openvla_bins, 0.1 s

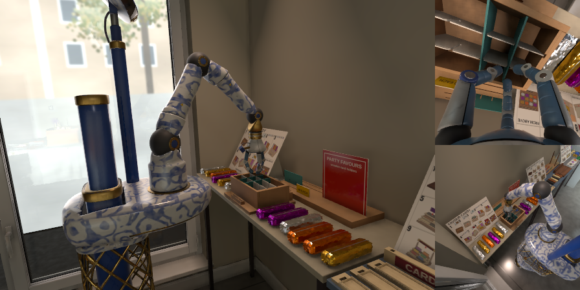R 178 116 1190, 5 98 18, -19 -17 97, 22, tips 0 -18 146, 18 10 148, -16 9 147. Base. Camera 449, -5 -98 -18

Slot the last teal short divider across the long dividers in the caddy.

136 128 130 128 142 130 37 128 128 128 128 128 128 128 128 128 128 128 128
